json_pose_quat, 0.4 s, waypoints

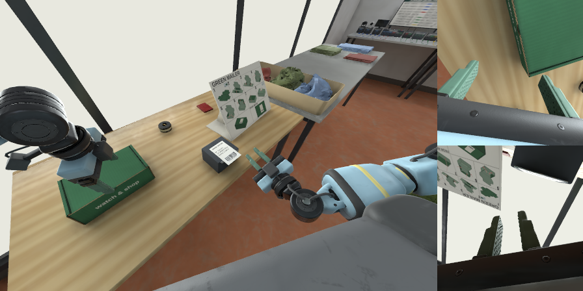R 470 -224 145, 97 22 -7, -23 85 -48, 24. L 480 204 193, 17 0 -99, 99 1 17, 90. Base. Head -15 46. Camera 185 -22 529, 67 -19 -72, -27 -96 0
{"right": {"position": [0.470, -0.224, 0.145], "rotation": [0.676, -0.261, 0.683, -0.094], "gripper": 0.024}, "left": {"position": [0.480, 0.204, 0.193], "rotation": [0.060, 0.701, 0.708, 0.061], "gripper": 0.090}, "base": [0.000, 0.000, 0.000], "head": [-0.269, 0.799]}

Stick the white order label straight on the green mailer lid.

{"right": {"position": [0.470, -0.217, 0.141], "rotation": [0.635, -0.397, 0.647, -0.141], "gripper": 0.030}, "left": {"position": [0.480, 0.204, 0.192]}}
